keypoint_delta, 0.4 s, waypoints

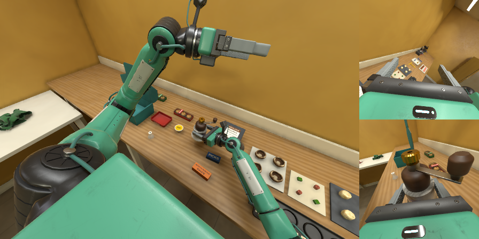R 110 566 495, -67 25 70, 72 0 69, 73. L 167 110 332, 97 10 -22, -16 -39 -91, 110. Base. Head 37 44. Camera 689, 0 70 71, 100 0 0

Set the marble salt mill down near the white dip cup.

R470530500491500469458499476 L500500499501500501501500501 B500500500
